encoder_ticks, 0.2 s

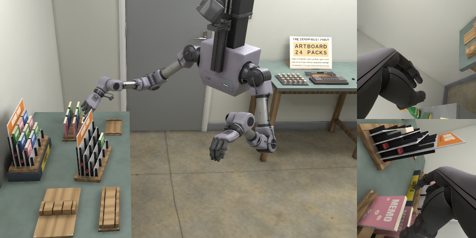R joints 15 43 90 52 -50 -60, 603 -533 149, 50 -39 -77, 69 71 9, 58, tips 14 -3 124, 25 96 125, 5 43 74, -11 40 66, -27 38 59. L joints 9 25 131 11 -69 0, 539 354 294, 55 22 -80, -83 24 -51, 14, tips 15 -32 124, 22 -62 125, 5 -61 125, -12 -62 122, -31 -63 110. Torso joints 463. Base. Camera 1601 1037 1189, -66 -57 -50, -68 73 6
2217,2538,3074,2638,1483,1367,58,14,-3,124,25,96,125,5,43,74,-11,40,66,-27,38,59,2147,2338,3543,2176,1268,2044,14,15,-32,124,22,-62,125,5,-61,125,-12,-62,122,-31,-63,110,463,0,0,2048

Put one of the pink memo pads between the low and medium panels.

2240,2532,3030,2659,1484,1321,58,15,-3,124,25,96,125,5,44,74,-11,40,66,-27,37,59,2147,2338,3544,2176,1268,2044,15,15,-32,124,22,-63,125,5,-61,125,-12,-62,122,-31,-62,109,463,0,0,2048
